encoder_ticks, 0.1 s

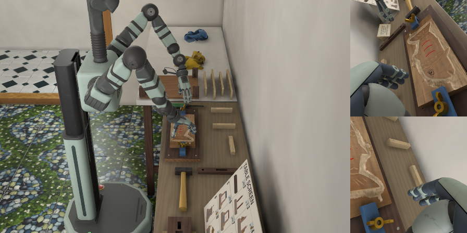R joints 147 16 3 133 -7 16 -38, 438 -169 129, -1 0 -100, 88 47 -1, 81, tips 13 -10 103, 17 87 105, 3 90 105, -11 89 102. L joints 141 25 3 118 -17 -17 -80, 440 162 129, 0 -1 -100, -33 94 -1, 81, tips 12 11 103, 17 -89 104, 3 -90 106, -11 -90 102. Torso joints 716. Base. Camera 430 -1699 1217, -1 84 -54, 100 2 0
3725,2229,2079,3558,1968,2225,1611,81,13,-10,103,17,87,105,3,90,105,-11,89,102,3658,2333,2081,3391,1856,1852,1143,81,12,11,103,17,-89,104,3,-90,106,-11,-90,102,716,0,0,2048

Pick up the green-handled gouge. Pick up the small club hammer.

3725,2234,2075,3557,1965,2223,1605,81,13,-10,103,17,89,104,3,89,105,-11,90,102,3658,2329,2084,3392,1858,1854,1147,81,12,11,103,17,-89,105,3,-90,106,-11,-90,102,716,0,-7,2048
